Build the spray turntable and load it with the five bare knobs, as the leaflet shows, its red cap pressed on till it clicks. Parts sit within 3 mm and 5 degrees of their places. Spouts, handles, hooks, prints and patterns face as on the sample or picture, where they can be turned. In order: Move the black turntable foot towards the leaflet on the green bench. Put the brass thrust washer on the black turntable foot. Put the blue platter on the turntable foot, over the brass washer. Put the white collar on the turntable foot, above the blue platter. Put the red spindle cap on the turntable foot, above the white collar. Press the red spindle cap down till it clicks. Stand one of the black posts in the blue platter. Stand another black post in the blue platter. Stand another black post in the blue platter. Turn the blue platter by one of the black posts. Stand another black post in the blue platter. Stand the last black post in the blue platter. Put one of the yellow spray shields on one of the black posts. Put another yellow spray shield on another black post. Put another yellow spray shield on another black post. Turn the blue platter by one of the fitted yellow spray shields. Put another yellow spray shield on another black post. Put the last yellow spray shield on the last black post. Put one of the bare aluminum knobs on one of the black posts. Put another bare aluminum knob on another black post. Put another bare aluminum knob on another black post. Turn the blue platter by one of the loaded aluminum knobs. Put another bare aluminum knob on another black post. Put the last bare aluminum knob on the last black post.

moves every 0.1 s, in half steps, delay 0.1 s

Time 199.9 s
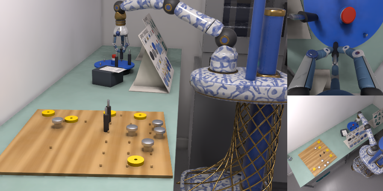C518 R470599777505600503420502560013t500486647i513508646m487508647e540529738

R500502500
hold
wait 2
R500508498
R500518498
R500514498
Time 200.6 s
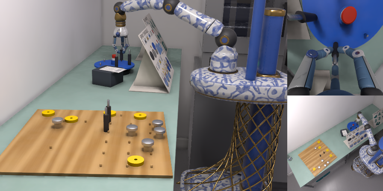C518 R470602777504600503420502560013t500486647i513508646m487508647e539529738

hold
R500502500t499511494i490494495m513490492
Rt499510495i491495496m512491493
Rt499511495i490494495m513490492
Rt499512494i488493494m514489491
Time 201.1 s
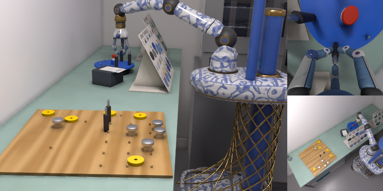C518 R470603777504600503420502560013t500486646i513508646m487508647e539529738

Rt499513493i486492492m516489490
Rt499514493m516488490
R502500498t499514493
R510500494t499514493
R517498489
R526498483t499510495i492494495m512492493
R530500476t499510496i492494496
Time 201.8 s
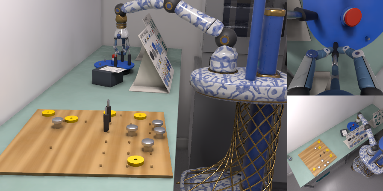C518 R472603775504600503420501560013t500486646i513508646m487507647e541526737

R531498470t499510496m513491493
R530498466
R527500461
R524500456
R516500454
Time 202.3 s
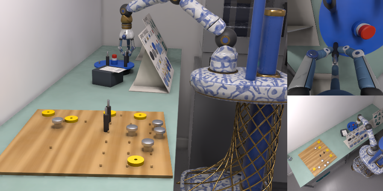C518 R481603766504600503420501560013t500486647i514508646m488508647e548513729

R510500453
R504498454
R500498453498500500500
R494500452
R487500454
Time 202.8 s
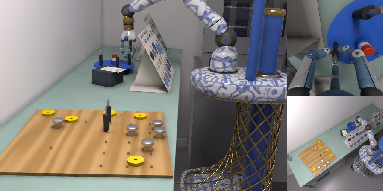C518 R483602753504600503420502560013t500486647i514507646m488508647e550509722

R483500455
R478500458
R472498461t499511495i490495495m512491493
R466498466
R464500470
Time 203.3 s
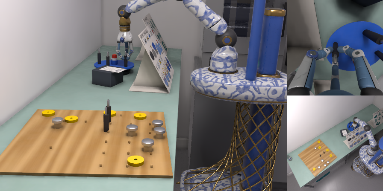C518 R477602741504600503420502560013t500486647i514508646m488508647e546512718

R463500473
R465500480
R470500487
R475500493
R481500494
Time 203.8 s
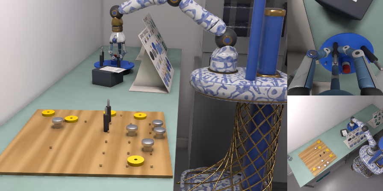C518 R468602736505600503420502560013t500486647i514508646m488508647e542518717

R488498497
hold
hold
R500500500
hold
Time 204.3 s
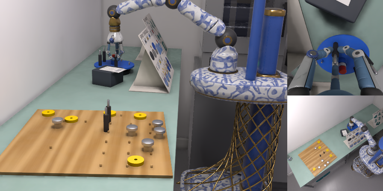C518 R465602735504600503420502560013t500486647i514508646m488508647e540520717

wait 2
Rt500505498i495497498m506495497
Rt500500499i499500500m501500500
Rt500499500i501500500m499500500
Rt500499500i502501500m499501500
Rt500498500m498501500
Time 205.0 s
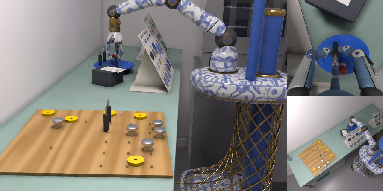C518 R465602735504600503420502560016t500484647i515508647m486509648e540520717

Rt500497500i502502500
Rt500493500i505503500m494503499
Ri504502500
Rt500496499i502501500m496502499
hold
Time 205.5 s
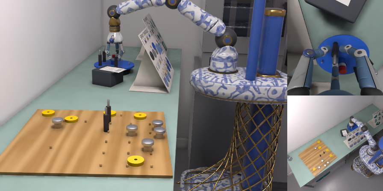C518 R465602735504600503420502560027t500478647i519511647m482511647e540520717

R500492500
R500478500
R500460500
R500440500
R502432482
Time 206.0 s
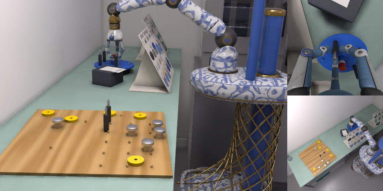C518 R465598735504600503420502560029t500477646i519511647m481512647e541519717

R503438449t500501500
R501458420500502500500
R501482402
R501500392498502500500
R501504390
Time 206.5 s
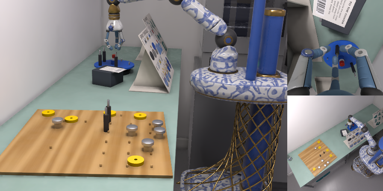C518 R466585719504600503420501561028t500478646i519511647m480512647e544514710

R501506392498502502500
R501506392
R503504392
R503504392
R501506392498502502500
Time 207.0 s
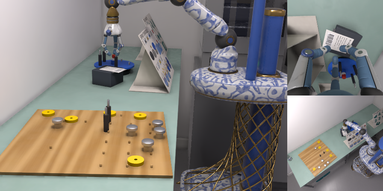C518 R466586686503600502421501562028t500478646i519511647m481512647e545516694

R501506392
R505504391
R509504391500500502500
R523506396498502502500
R538506402498502502500
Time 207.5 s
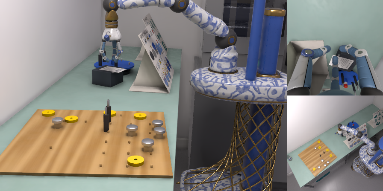C518 R468587658502600502422501562028t500478646i519511647m481512647e544522684

R549502406
R554502410498502502500
R548504420
R537502441
R525502462
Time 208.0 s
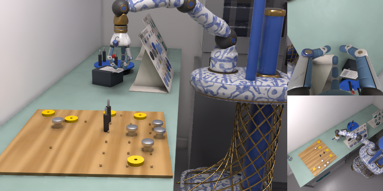C518 R480589633501600500423500564028t500478646i519511647m481512647e551520673

hold
hold
hold
hold
hold
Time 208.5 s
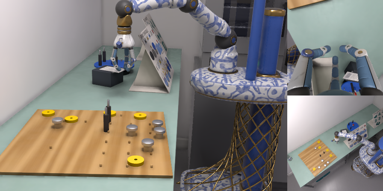C518 R483589628501600500423501564028t500478646i519511647m481512647e552520671

B500502500
B500507500
R500500498 B500514500
B500519500
B500524500
B500529500
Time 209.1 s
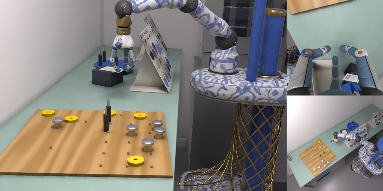C518 R483589622501600500423501564028t500478646i519511647m481512647e551520663

B500533500
B500537500
B500540500
B500543500
B500545501
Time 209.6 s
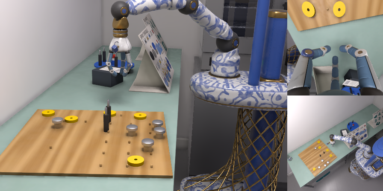C518 R480589604501600500423501564028t500478646i519511647m481512647e549520647

B500547501
B500547500
B500547500
B500547500
B500546500
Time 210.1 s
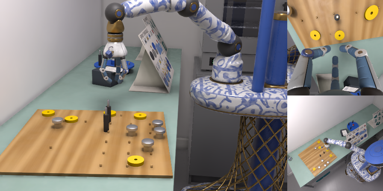C518 R477589578501600500423501564028t500478646i519511647m481512647e546520621

B500545500
B500542500
B500539500
B500535500
B500531500
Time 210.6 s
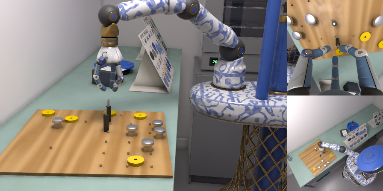C518 R474589554501600500423501564028t500478646i519511647m481512647e543520597

B500526500
B500522500
B500517500
B500511500
B500505500
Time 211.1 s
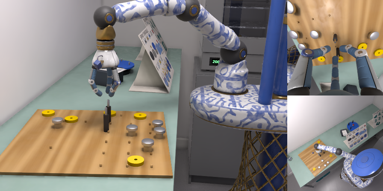C518 R473589541501600500423501564028t500478646i519511647m481512647e542520583

hold
hold
hold
R500502500
R500518502
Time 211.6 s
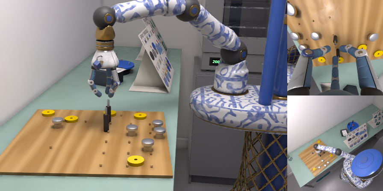C518 R473589540501600500423501564028t500478646i519511647m481512647e541520582

R500534502
R500538500
R500534500500500502500
R500520500
hold
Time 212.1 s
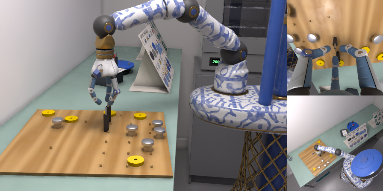C518 R472597540500600500423500564028t500478646i519511647m481512647e541521581

hold
hold
hold
R500524500
R500546500
R500552500502500500500
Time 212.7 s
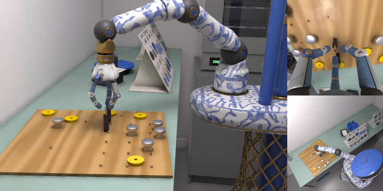C518 R472603540500600500423500564028t500478646i519511647m481512647e540522581

R500546500
R502534500
R500524500
R500512500
hold
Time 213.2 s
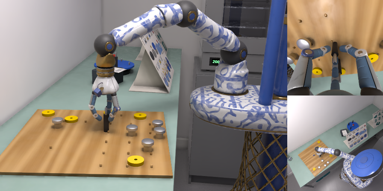C518 R473612540500600501423500564028t500478646i519511647m481512647e539525580

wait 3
Rt500504500i496498500m504497500
hold
Rt500504500i496498500
Rt500504500i495497500m504497500
Rt500504500m504498500
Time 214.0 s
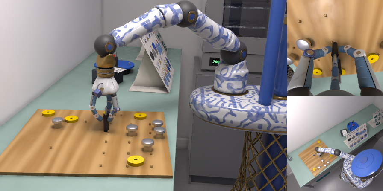C518 R473612540500600501423499564020t500482646i516509647m484509647e539525580

Rt500504500i495497500m504498500
Rt500501500i498499499m502499499
Rt500505498i492496496m508496496
Rt500509495i486492492m514492492
Rt500512493i483490489m516491490
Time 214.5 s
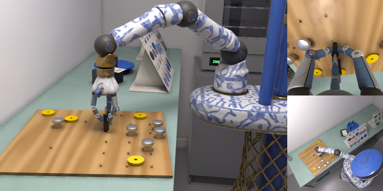C518 R473612540500600501423499564015t500484647i513508647m486508647e539525580

Ri484491490
hold
Rt500511495
hold
hold
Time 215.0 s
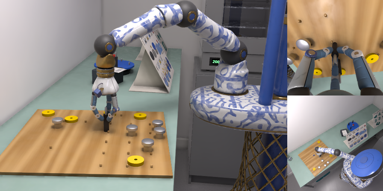C518 R473612540500600501423499564013t500485646i512507646m487507646e539525580

R500486500
R500470502
R500452508
R500436516500502500500
R501420533500504500500
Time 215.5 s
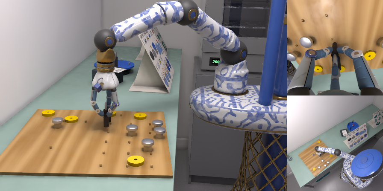C518 R472604541500600500423499564013t500485646i512507646m487507646e541521582

R499414549500506500500
R500420566500506498500
R499432580500506498500
R498456592500506500500
R500480602500504500500
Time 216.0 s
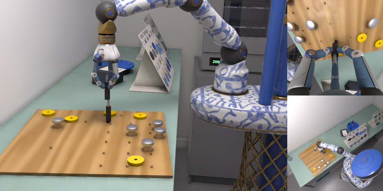C518 R472584555500600500426500568013t500485646i512507646m487507646e545511590

R499492606500504498500
R499492608500506498500
R499492606502506500500
R499492606502506500500
R499494606
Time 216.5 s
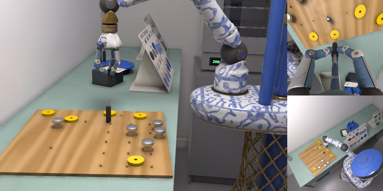C518 R472581584500600500430500571013t500485646i512507646m487507646e549502603

R499494608500504500500
R499492608500506500500
R499492606502506500500
R499494606502506500500
R499492606500506498500
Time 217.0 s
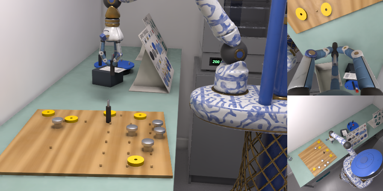C518 R471579614500600500433500574013t500485646i512507646m487507646e551498614

R499492606500506498500m514491491
R499494606502506500500
R499494606502504500500
R499492606500504500500
R499492606500506500500
